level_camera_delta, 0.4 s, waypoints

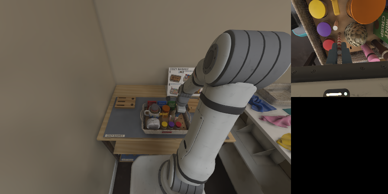R 228 584 415, 0 100 -1, 14 1 99, 9. Base. Camera 748, 0 70 71, 100 0 0

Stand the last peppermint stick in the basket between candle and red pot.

R500524499500500500491 B500500500
